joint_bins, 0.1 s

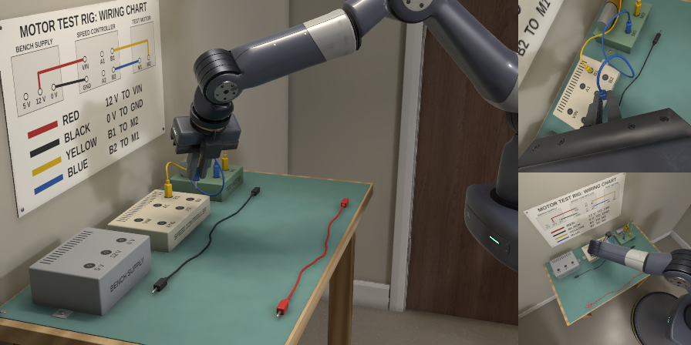R joints -6 58 49 -31 68 91, 700 -39 116, 17 -47 -87, -96 -28 -4, 11. Torso joints 463. Base. Camera 730 1176 524, -11 -94 -32, -99 12 -1

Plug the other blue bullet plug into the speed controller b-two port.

128 132 131 109 124 136 0 128 128 128 128
